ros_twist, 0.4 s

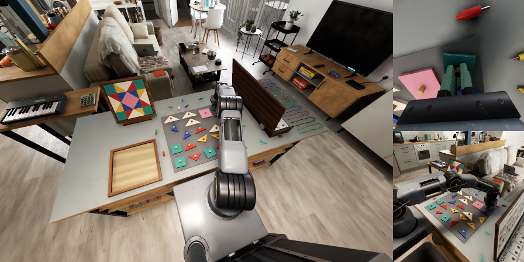R 659 -249 35, 15 -1 -99, -9 -100 0, 12. Base. Camera 9 142 736, 55 -20 -81, -34 -94 0

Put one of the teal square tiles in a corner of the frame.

twist: {linear: {x: -0.024, y: 0.100, z: 0.101}, angular: {x: 0.01, y: 0.01, z: 0.04}}
gripper: {position: 0.000}
cmd_vel: {linear: {x: 0.000, y: 0.000}, angular: {z: 0.000}}
